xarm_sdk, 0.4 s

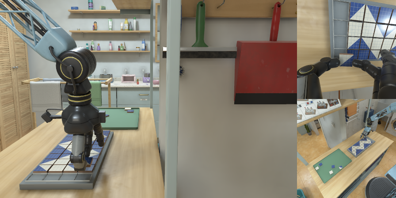R 790 -187 62, -2 14 -99, -13 98 14, 32, tips 0 -30 158, 30 106 171, 0 25 160, -30 106 171. Camera 1041 -839 364, -10 98 -18, 99 10 0
arm.set_servo_cartesian([790.4, -186.7, 62.3, 171.8, -0.3, -172.7])
arm.set_gripper_position(177)
arm.move_thumb(0.0, -29.7, 157.8)
arm.move_index(30.3, 105.5, 171.2)
arm.move_middle(0.0, 25.4, 160.1)
arm.move_ring(-30.3, 105.6, 171.0)

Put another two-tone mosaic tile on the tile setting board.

arm.set_servo_cartesian([789.7, -202.5, 47.0, 172.0, -0.4, -172.7])
arm.set_gripper_position(95)
arm.move_thumb(0.0, -26.8, 156.7)
arm.move_index(30.3, 105.4, 171.3)
arm.move_middle(0.0, 22.2, 158.6)
arm.move_ring(-30.3, 106.1, 170.4)
